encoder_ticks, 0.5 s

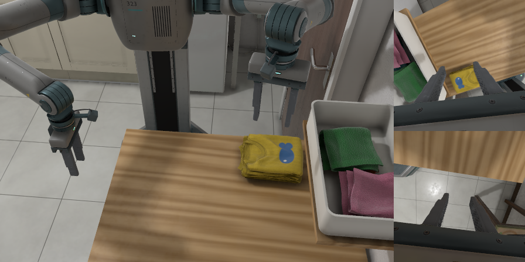R joints 106 35 -110 99 97 -75 -25, 642 -190 217, 7 0 -100, 100 -7 7, 51. L joints 117 40 -95 69 103 -107 12, 688 363 474, 5 2 -100, -31 -95 -3, 67. Torso joints 724. Base. Camera 1388 198 1184, -68 -2 -74, -2 100 -1
3249,2448,791,3173,3157,1194,1763,51,3383,2506,968,2835,3215,833,2181,67,724,0,0,2048

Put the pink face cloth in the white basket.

3248,2448,790,3173,3156,1195,1764,51,3327,2503,976,3022,3253,899,2277,70,725,0,0,2048
